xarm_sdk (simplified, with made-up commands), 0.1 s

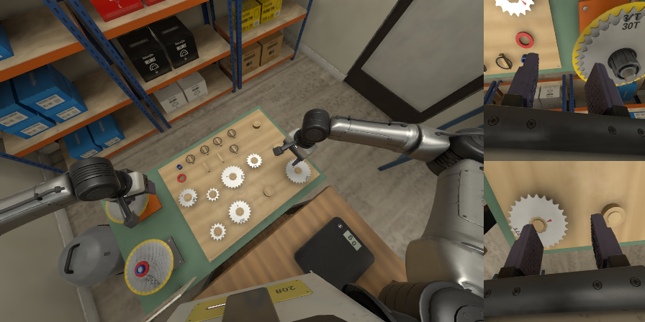R 418 -241 124, -8 16 -98, 90 44 0, 56. L 369 284 178, 3 1 -100, -12 99 0, 55. Base. Camera 215 -11 692, 35 -7 -93, -19 -98 0
right.set_servo_cartesian([418.1, -241.0, 124.1, 180.0, -10.3, 116.2])
right.set_gripper_position(510)
left.set_servo_cartesian([369.0, 284.3, 178.4, 179.9, 1.7, -173.1])
left.set_gripper_position(494)
base.move(0.0, 0.0, 0.0)

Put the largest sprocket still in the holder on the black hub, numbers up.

right.set_servo_cartesian([404.3, -289.4, 98.1, 180.3, -9.9, 107.7])
left.set_servo_cartesian([368.0, 233.6, 167.4, 180.1, 2.6, -182.1])
base.move(-0.1, 0.2, 0.0)
